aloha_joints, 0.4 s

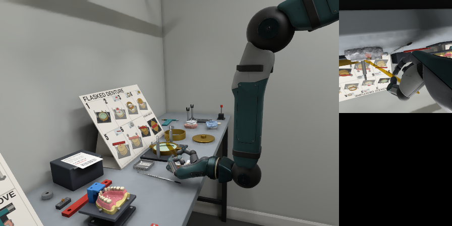R joints -56 102 78 -90 -129, 426 473 81, 84 39 38, -17 85 -50, 1, tips 19 34 106, 21 56 109, 7 45 62. Torso joints 891. Base. Camera -243 558 364, 97 -11 -22, -13 -99 -4
[-0.971, 1.781, 1.355, -1.567, -2.250, 0.01, 0.019, 0.034, 0.106, 0.021, 0.056, 0.109, 0.007, 0.045, 0.062, 0.891, 0.000, 0.000, 0.000]

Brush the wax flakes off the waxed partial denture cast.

[-0.963, 1.792, 1.334, -1.558, -2.251, 0.00, 0.020, 0.038, 0.104, 0.021, 0.047, 0.102, 0.007, 0.045, 0.063, 0.891, 0.000, 0.000, 0.001]
